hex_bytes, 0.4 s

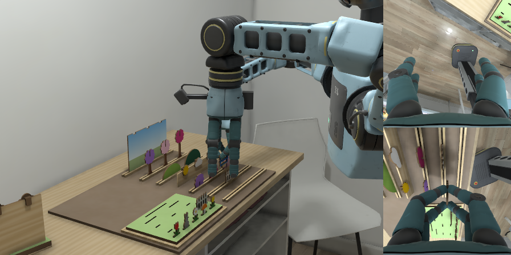R 91 543 1492, 0 100 0, 85 0 -52, 0, tips 18 -6 130, 19 7 130, -19 6 130, -19 -7 130. L 59 341 916, 0 100 0, 11 0 99, 112, tips 19 66 131, 19 -66 131, -19 -66 131, -19 66 131. Base. Camera 676, 0 30 95, 100 1 0

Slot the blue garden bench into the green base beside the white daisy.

39484D82D80D8027FEFFF8008008008008008008008008008008008007FF7FB801800800800000800800800800800800800800800800800800800800800
